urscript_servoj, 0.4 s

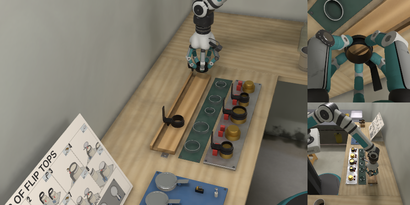R joints 36 53 82 0 45 -16, 566 -363 906, 0 0 -100, 94 -34 0, 44, tips 0 -31 147, 29 -9 146, 18 24 146, -17 24 147, -29 -9 146. Torso joints 769. Camera 690 1138 1834, 4 -80 -60, -100 -2 -4
servoj([0.6227, 0.9288, 1.4258, 0.0018, 0.7804, -0.2771])
rq_move(184)
set_thumb([0.000, -0.031, 0.147])
set_index([0.029, -0.009, 0.146])
set_middle([0.018, 0.024, 0.146])
set_ring([-0.017, 0.024, 0.147])
set_little([-0.029, -0.009, 0.146])
set_torso([0.769])

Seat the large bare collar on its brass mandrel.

servoj([0.5196, 0.7287, 1.7096, 0.0016, 0.7020, -0.1751])
rq_move(208)
set_thumb([0.000, -0.021, 0.142])
set_index([0.016, -0.005, 0.141])
set_middle([0.010, 0.014, 0.142])
set_ring([-0.009, 0.012, 0.141])
set_little([-0.017, -0.006, 0.141])
